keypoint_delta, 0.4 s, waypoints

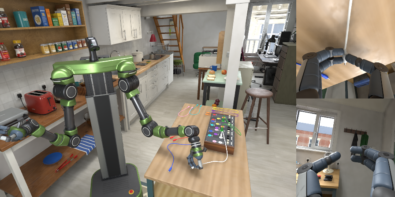R -742 430 681, -36 -50 -79, -84 -21 51, 21, tips 0 -20 130, 12 19 131, -12 19 130. L 248 857 861, -11 99 -10, 41 -4 -91, 2, tips 0 8 126, 12 -11 130, -12 -11 130. Base. Camera 877, -2 39 92, 100 5 0

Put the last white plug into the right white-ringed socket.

R500500500496499502504501498t500500500i500500500m500500500 L532354536519502512524502504t500482487i500517489m500518489 B500500500
